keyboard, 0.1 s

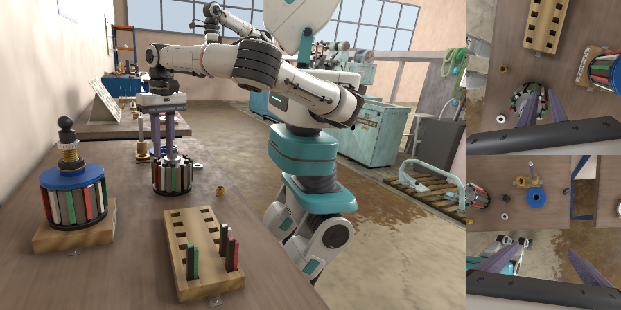R -98 70 1265, 0 100 0, -15 0 99, 128. L -186 263 739, 0 100 0, -75 0 -66, 27. Base. Camera 419, 2 33 94, 100 -6 0

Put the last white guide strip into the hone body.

L> d16 f2 s23 e2 z3
